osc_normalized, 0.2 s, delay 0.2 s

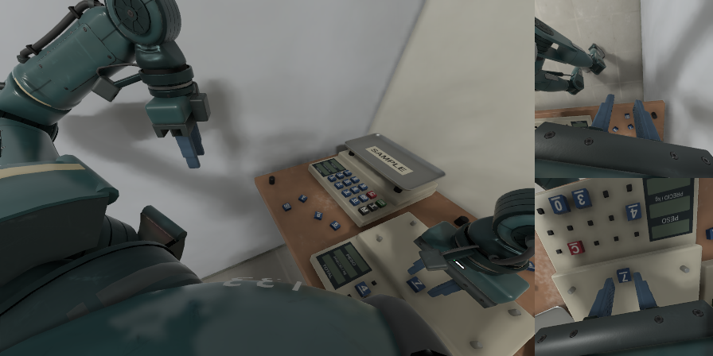R 362 -155 106, -1 0 -100, 56 83 0, 31. L 259 320 280, -1 -1 -100, 80 60 -2, 32. Base. Camera 98 45 494, 60 39 -70, 55 -84 0

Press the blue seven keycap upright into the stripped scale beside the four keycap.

[0.001, 0.000, -0.008, 0.000, -0.004, -0.003, 0.43, 0.000, 0.000, 0.000, 0.000, 0.000, 0.000, 0.42, 0.000, 0.000, 0.000]
